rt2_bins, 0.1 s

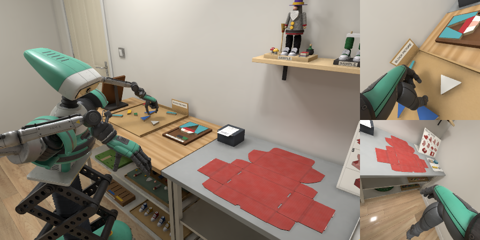R 404 -290 226, 0 0 -100, 100 0 0, 96, tips 15 -12 123, 21 106 124, 4 106 125, -13 107 122, -28 104 102. L 327 642 73, 0 0 -100, -90 -43 0, 23, tips 15 -20 124, 15 -73 125, 7 -43 74, -10 -40 66, -21 -39 60. Base. Camera 624 -1036 725, -6 92 -39, 100 5 -3

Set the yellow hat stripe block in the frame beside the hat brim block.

0 128 128 128 128 128 128 0 128 128 128 128 128 128 128 128 128 128 128 128 128 128 128 111 141 127 128 128 121 194 128 128 128 128 128 128 128 128 128 128 128 128 128 128 128 128 128 128
